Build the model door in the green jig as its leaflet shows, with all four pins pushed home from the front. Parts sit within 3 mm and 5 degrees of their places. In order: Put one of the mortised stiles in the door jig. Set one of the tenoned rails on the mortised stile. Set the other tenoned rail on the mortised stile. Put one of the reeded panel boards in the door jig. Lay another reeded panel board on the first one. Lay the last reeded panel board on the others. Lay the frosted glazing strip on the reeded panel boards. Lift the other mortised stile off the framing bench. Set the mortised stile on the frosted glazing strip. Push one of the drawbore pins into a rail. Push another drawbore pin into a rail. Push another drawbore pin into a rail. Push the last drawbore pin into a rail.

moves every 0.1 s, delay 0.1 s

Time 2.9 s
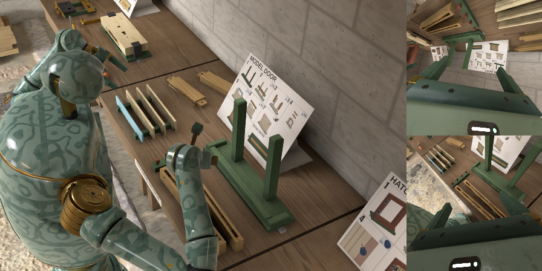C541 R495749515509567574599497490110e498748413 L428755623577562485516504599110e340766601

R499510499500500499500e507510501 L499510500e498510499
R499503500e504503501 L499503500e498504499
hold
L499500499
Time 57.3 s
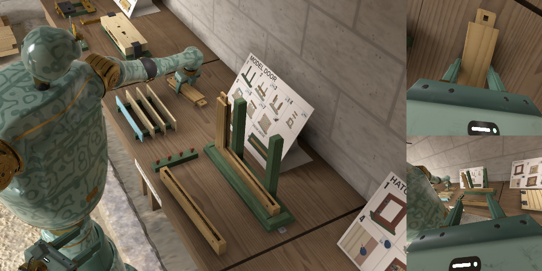C541 R437727429558515580581500442054e346753407 L477832715477594526579502561056e447759646

L499501501500500500490
L499501501500500500490
L499499500500500500490
L500495499
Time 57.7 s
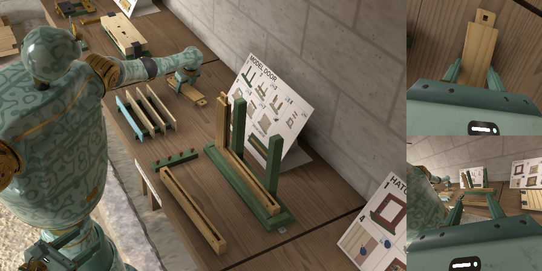C541 R437727429558515580581500442054e346753407 L477832715478594526579502561056e447758647

L502486497
L504476493500501499500
L505469482501503498500
L505465473502505497500e467522495
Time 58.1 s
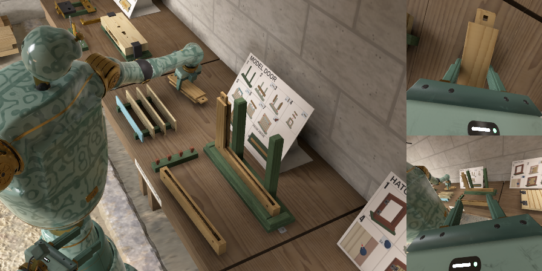C541 R437727429558515580581500442054e346753407 L478825713479594527580500560056e442761647

L504466466504508496500e465525490
L505468460506512493500e463527484
L505471455508517491500e460528480
L506473450512521489500e455524478
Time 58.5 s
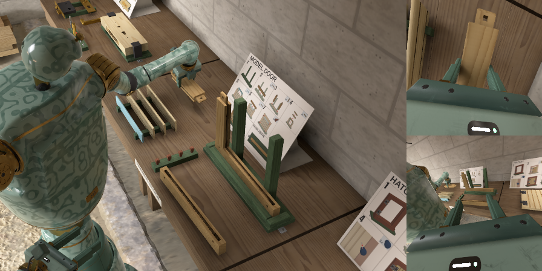C541 R437727429558515580581500442054e346753407 L480811699492593537587489547056e427772643

L507475446515524487500e451518477
L508475443517525487500e450511478
L509476442519525487500e452506480
L511478442521525488500e456501483
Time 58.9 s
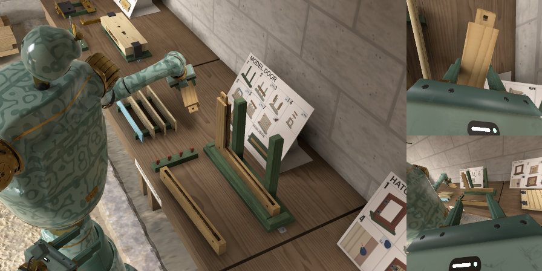C541 R437727429558515580581500442054e346753407 L483800676523581554593466511056e407779633

L513479441522524489500e461497485
L513479440523522489500e468495488
L514479439525521489500e476495491
L515479438527520489500e485497494
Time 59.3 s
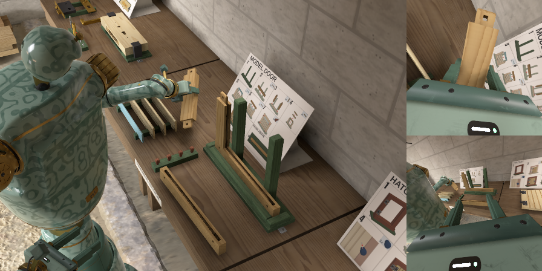C541 R437727429558515580581500442054e346753407 L488791652553555564584456468056e391779627

L516479437527518489500e496500497
L517481437528516489500e507505499
L518481438529515489500e518509500
L520482438530514489500e527513500
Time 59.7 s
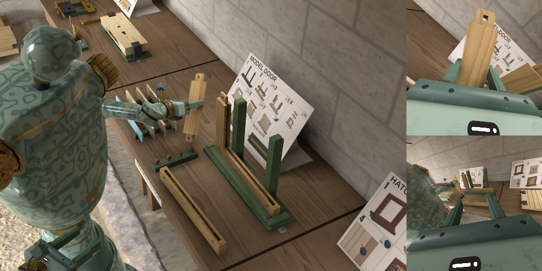C541 R437727429558515580581500442054e346753407 L495783627575519564566465433056e390780625

L521482437530511489500e536516497
L522483437529509488500e543518492
L523484437526507489500e546519486
L526486437521505491500e547520477
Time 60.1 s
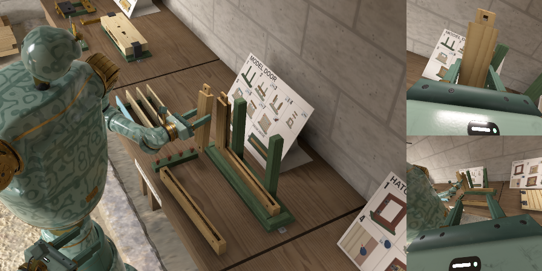C541 R437727429558516580581500442054e346753407 L503776601583482552551488415056e403786623

L528487438515503494500e546519468
L530489439508502497500e544517459
L532491441504502499500e542514453
L536493443e542509449
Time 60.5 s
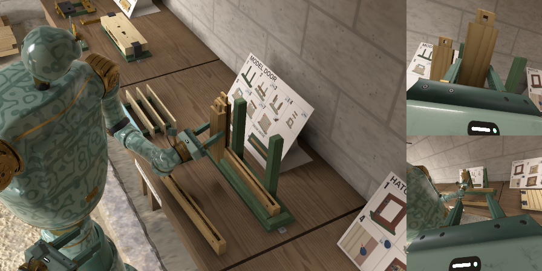C541 R437727429558515580581500442054e346753407 L515772575583468545547499412056e422795609

L539494444e542503448
L541495446500501500500e541497448
L543496448e541491449
L547498451
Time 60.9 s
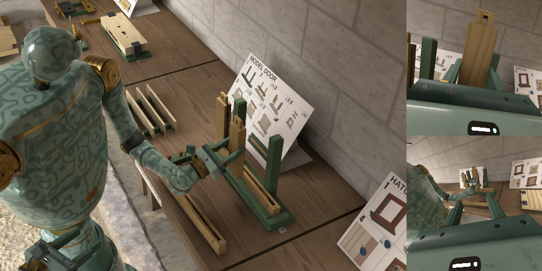C541 R437727429558515580581500442054e346753407 L531770552583467544547500412056e439796587

L549501457
L549505465
L544508475
L532509488
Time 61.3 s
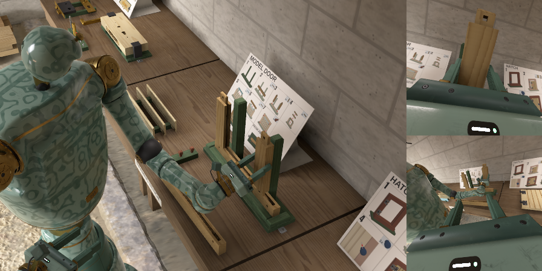C541 R437727429558515580581500441054e346753407 L551771535583466544547500411056e455789567

L519508497
L509505501
hold
L501500500
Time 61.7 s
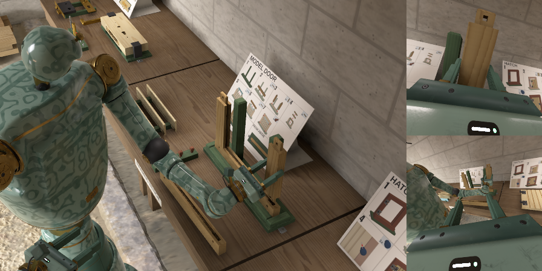C541 R437727429558515580581500442054e346753407 L558774533584467543546500411056e461783561

hold
hold
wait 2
L500503501
L500506502
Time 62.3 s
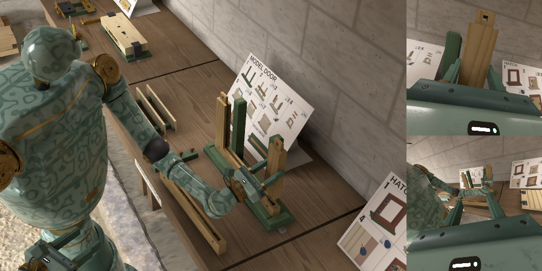C541 R437727429558515580581500442054e346753407 L558775533584467543546500411056e462783561

L500507502
L500507501
L500506500
L499506500
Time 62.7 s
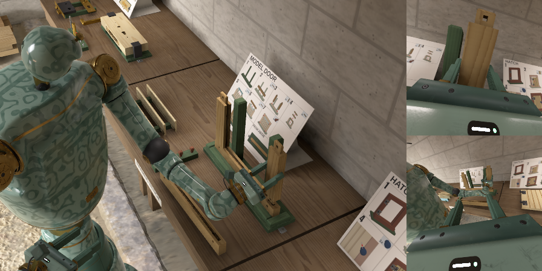C541 R437727429558515580581500442054e346753407 L558778534584467543546500411056e462783560

L499507500
L500509500499500500500
L500510500
L500510500
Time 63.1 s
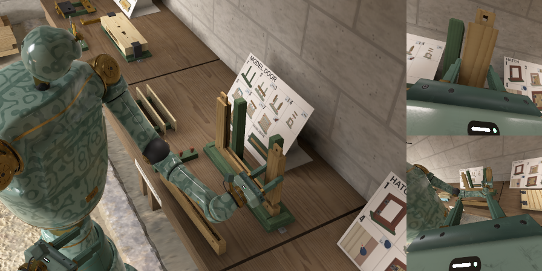C541 R437727429558515580581500442054e346753407 L558781534584467543546500411056e462782559

L500510500
L500508500
L499505500
hold
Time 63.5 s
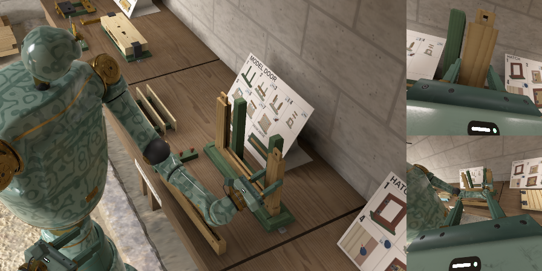C541 R437727429558515580581500442054e346753407 L558786534584467543546500411056e462781558

hold
L500501500499500500522
hold
hold
hold
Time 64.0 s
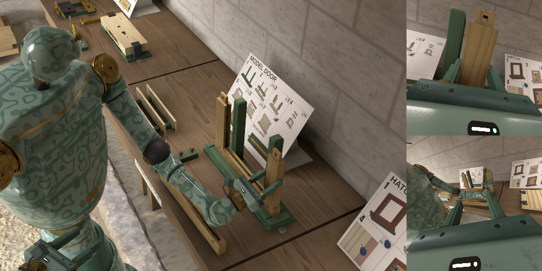C541 R437727429558515580581500442054e346753407 L558786534584467543546500411056e462781557

hold
L499499500500500500500
L496498499
L490497496
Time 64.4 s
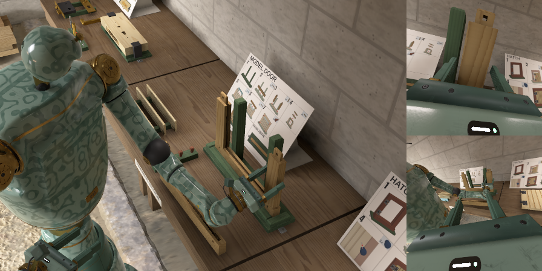C541 R437727429558515580581500442054e346753407 L558786533584467543546500411078e462781557

L480496490
L470494484
L466493483
L469494487
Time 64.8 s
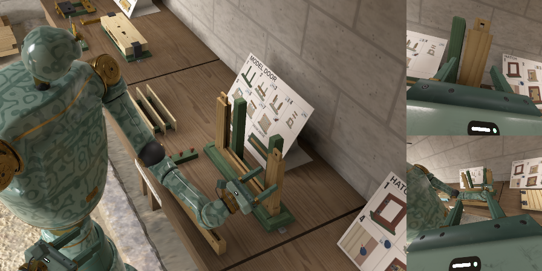C541 R437727429558515580581500442054e346753407 L550784530584468543546500411078e457785558

L473494497
L476492511
L475489528
L474487544e479519548
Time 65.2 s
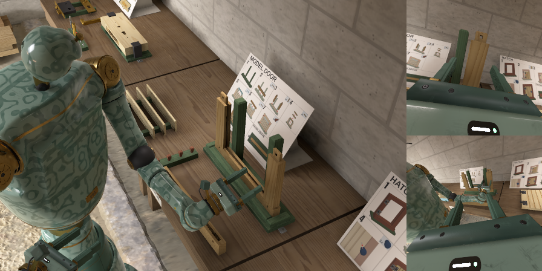C541 R437727429558515580581500442054e346753407 L539781528584468543546500411078e448790561

L474486553
L475485557
L475484557
L475484558
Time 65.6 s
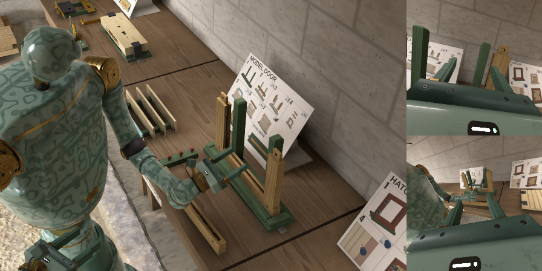C541 R437727429558515580581500442054e346753407 L528776549584468543546500411078e438797582

L477486555
L479487552e479493548
L482488542e483491539
L487491530
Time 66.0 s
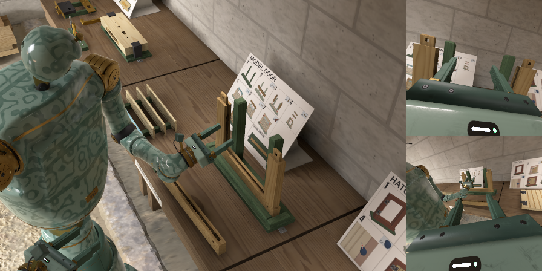C541 R437727429558515580581500442054e346753407 L519770571584468543546500411078e428796604

L492496517
hold
L499499502
hold
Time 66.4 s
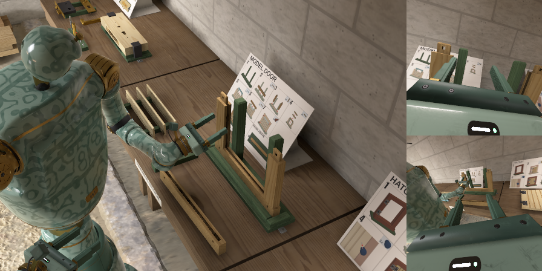C541 R437727429558515580581500442054e346753407 L515768580584468544546500411078e424794611

hold
B501499503
B503495511
B506490524
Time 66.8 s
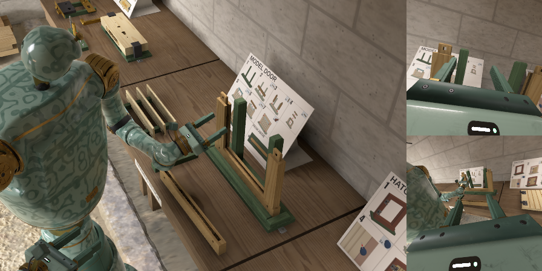C541 R438727429557515581581500442054e346753407 L514768581583467545547500412078e423794611

B509485537
B512480548
B514476558
B517472567
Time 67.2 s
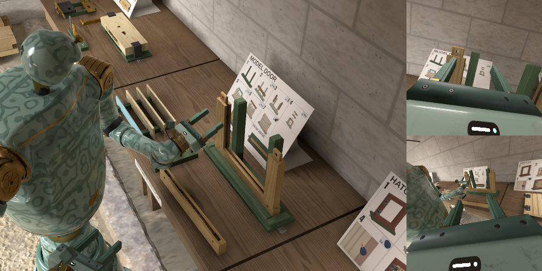C541 R451727428548515587588500452054e360753397 L509768588578467554557500418078e417794608

B519470573
B520469577
B521468580
B521467579
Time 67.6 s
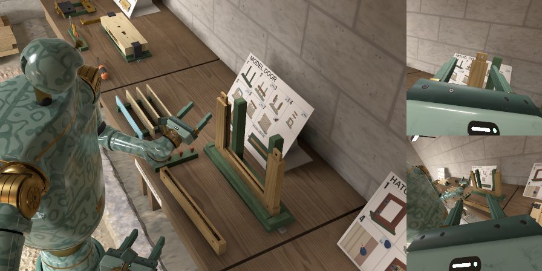C541 R474727431528515595596500472054e391753381 L497768599564467569573500432078e403794600

B520468577
B518471571
B517474565
B514477556
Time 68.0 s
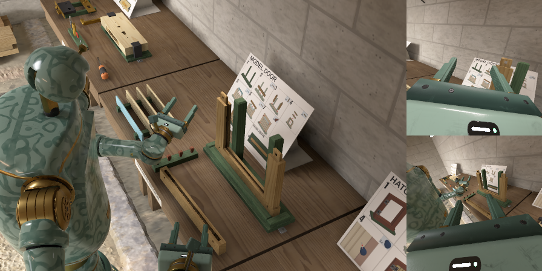C541 R497727438507515599600500493054e427753372 L483768607548467581586500449078e390794588

L500500501 B511481545
B508486532
B505491520
hold
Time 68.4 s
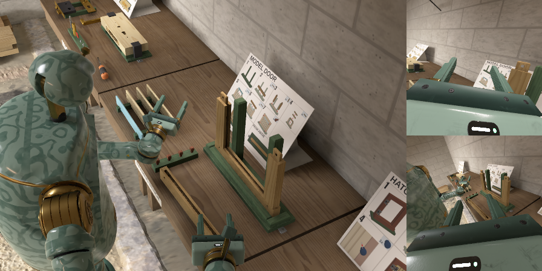C541 R509727444495515599600500505054e450753370 L475768611538467587592500460078e384794579

hold
hold
hold
hold
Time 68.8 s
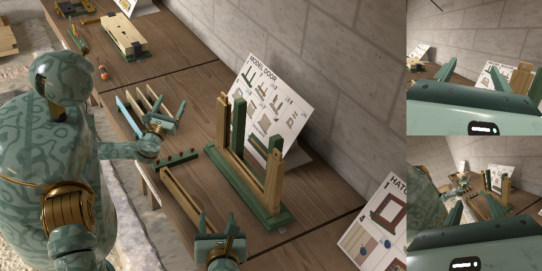C541 R509727445494515599600500506054e452753370 L474768611537467587592500461078e384794578

L498503507499499501460
L495508516498497504460
L493513525495494513464
L492516530491492521500
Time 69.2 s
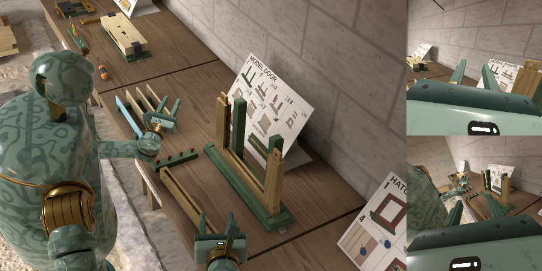C541 R509727445494515599600500506054e452753370 L473770615536471589593504463030e383793579

L492516530487492526500e499498504
L493516526485493529500e503499505
L493516524483496531500e506499505
L493516523482499531500e508500506
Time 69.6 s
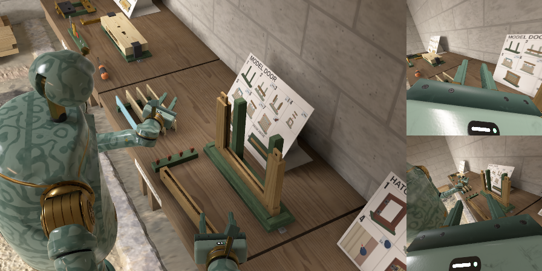C541 R509727445494515599600500506054e452753370 L470777627532501595589533469030e382792581

L493516522482503530500e509499508
L494516521482505529500e510498510
L494515521481509528500e511496514
L494515520481512526500e510494517
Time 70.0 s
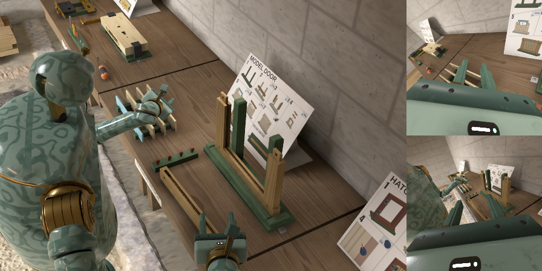C541 R509727445494515599600500506054e452753370 L467784637528538588567558454030e385792584

L494515519481516524500e507491520
L494514518481519523500e505488523
L495513517482522520500e502485527
L495513516482524518500e499481529
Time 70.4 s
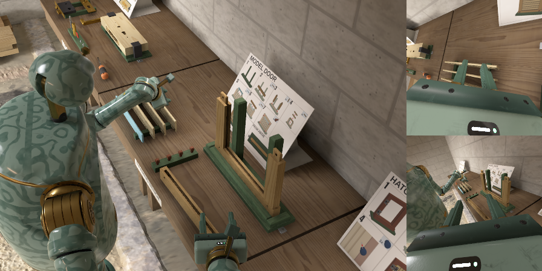C541 R509727445494515599600500506054e452753370 L465790645529568567531559426030e388788593

L495512514483526517500
L495510513484527515500
L495510513485528513500
L495510513485529511500
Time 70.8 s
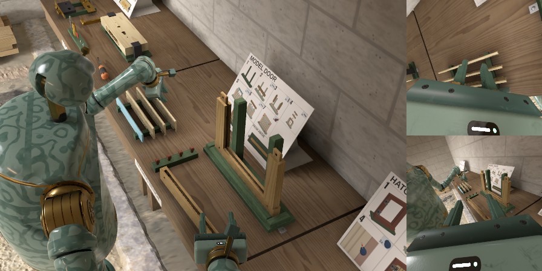C541 R509727445494515599600500506054e452753370 L463795651530588537487542410030e387779605

L495509512485530510500e507478522
L494508512485530509500e513479521
L494509513486530508500e517478520
L493510514486531507500e521477519
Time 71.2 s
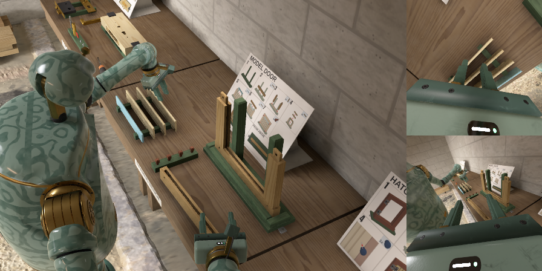C541 R509727445494515599600500506054e452753370 L461799656526596504444518419030e390769615

L492512517487530505500e528479516
L491514519489527504500e535482512
L493514516493519503500e530487507
L496512510497511502500
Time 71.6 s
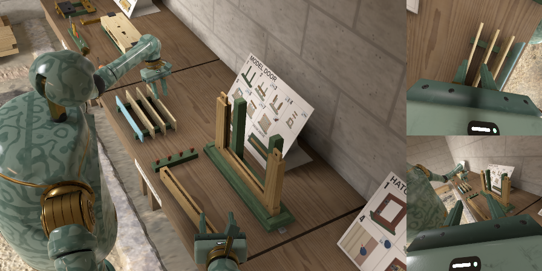C541 R509727445495515599600500506054e452753370 L458805663515596477415501447030e401761621

L497509505
L499505502
L499503501500500500500
hold
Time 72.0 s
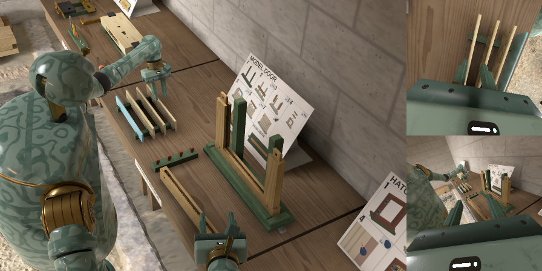C541 R509727445494515599600500506054e452753370 L457808665513596475412499453030e407759622

hold
hold
hold
L504507500
L507515499501501500500
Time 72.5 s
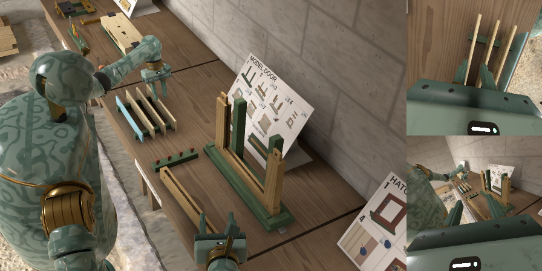C541 R509727445494515599600500506054e452753370 L457808665513596474412499453030e407759622

L508521498
L507523499
L504524499
L501523500
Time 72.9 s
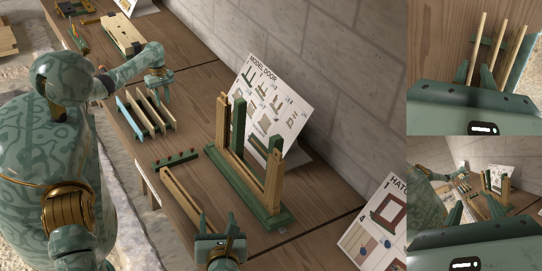C541 R509727445494515599600500506054e452753370 L461816665512596475411499454030e411760620

L500518500
L500512500501500500470
L500506500
hold
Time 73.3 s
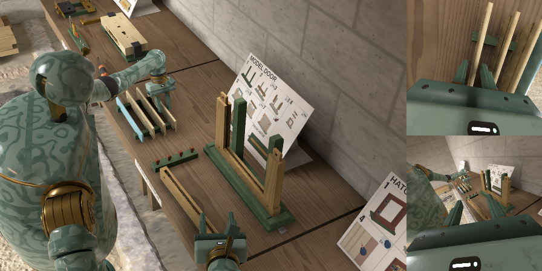C541 R509727445494515599600500506054e452753370 L461824664512596475411499454021e414761619

hold
L499500500500500500500
hold
L500497500
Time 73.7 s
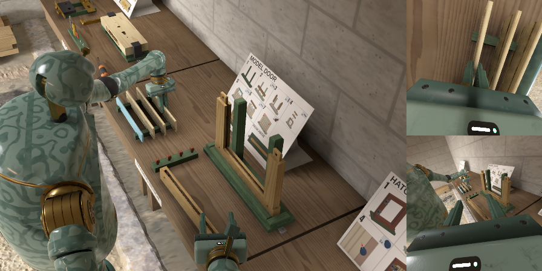C541 R509727445494515599600500506054e452753370 L461824664512596475411500454007e414762619

L500490500
L500482501
L500475500
L501468498
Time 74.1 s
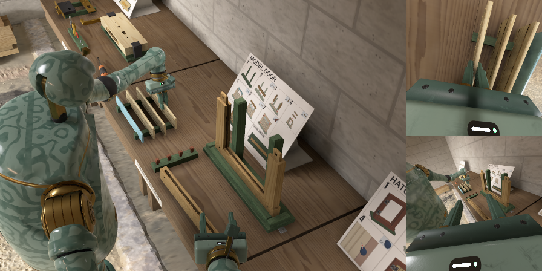C541 R509727445494515599600500506054e452753370 L461820665512596475411500454007e412761620

L505459492
L511450485
L518446476
L523448468
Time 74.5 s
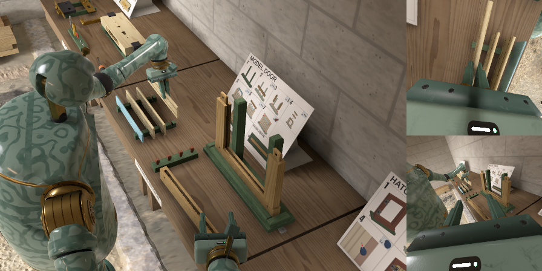C541 R509727445494515599600500506054e452753370 L464802661513596476411500453007e408759622

L528452463
L531456459
L533460457
L534462455498501499500
